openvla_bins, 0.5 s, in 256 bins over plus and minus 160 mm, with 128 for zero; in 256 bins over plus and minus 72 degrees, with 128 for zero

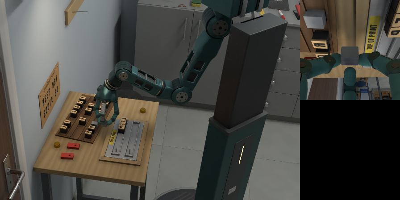R -196 92 1838, -14 97 17, 79 22 -57, 18, tips 0 -22 152, 18 11 152, -8 5 148. Base. Camera 1239, 7 -81 -58

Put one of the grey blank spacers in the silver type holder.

177 149 133 128 124 126 7 128 128 128 128 128 128 128 128 128 128 128 128
